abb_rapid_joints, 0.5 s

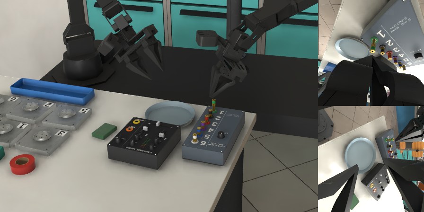R joints 46 0 108 29 36 43, 346 -95 1019, 23 64 -74, 17 72 67, 50. L joints 48 12 93 10 45 -20, 383 70 994, 25 -46 -85, 89 46 1, 0. Camera 1536 362 1623, -82 -31 -49, -33 94 -5
T_ROB_R: MoveAbsJ [45.7,-0.5,108.2,28.8,35.9,42.7], vmax, fine, tool0;
T_ROB_R: g_MoveTo 50.0;
T_ROB_L: MoveAbsJ [48.4,11.6,92.7,9.6,45.3,-19.6], vmax, fine, tool0;
T_ROB_L: g_MoveTo 0.0;

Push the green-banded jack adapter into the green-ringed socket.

T_ROB_R: g_MoveTo 49.6;
T_ROB_L: MoveAbsJ [48.4,12.0,94.9,9.8,42.8,-20.3], vmax, fine, tool0;
